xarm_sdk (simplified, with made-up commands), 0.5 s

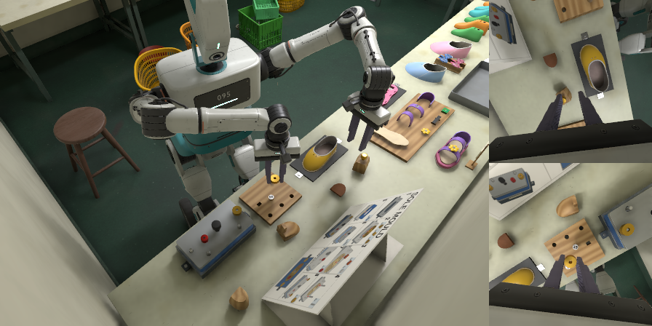R 431 31 100, 0 0 -100, -42 -91 0, 29. L 460 330 133, 0 0 -100, -99 -10 0, 40. Base. Camera 954 -328 954, -57 28 -77, 48 88 -4
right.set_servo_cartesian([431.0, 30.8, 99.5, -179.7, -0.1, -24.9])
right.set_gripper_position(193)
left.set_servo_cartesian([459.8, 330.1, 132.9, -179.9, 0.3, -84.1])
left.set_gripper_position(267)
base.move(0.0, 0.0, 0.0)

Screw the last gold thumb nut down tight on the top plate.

right.set_servo_cartesian([447.4, -36.0, 128.7, -179.9, 0.0, 18.6])
right.set_gripper_position(0)
left.set_servo_cartesian([459.9, 330.0, 132.9, -179.8, 0.3, -84.1])
